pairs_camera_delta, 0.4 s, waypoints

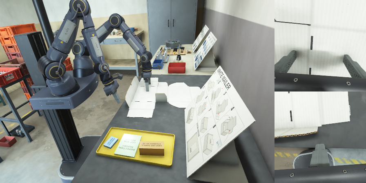R -112 58 981, 39 84 37, -18 47 -87, 0. L 84 -40 1211, 10 88 45, -17 47 -87, 110. Base. Camera 541, -9 -88 -46

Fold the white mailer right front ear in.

R: position x=+40 y=-12 z=+16 rotation rx=+1.2 ry=-1.9 rz=+2.6 | L: position x=-1 y=+9 z=+5 rotation rx=-0.3 ry=+0.0 rz=+0.3 grip=+1 | base forward=+0 left=+0 turn_left=+0.0
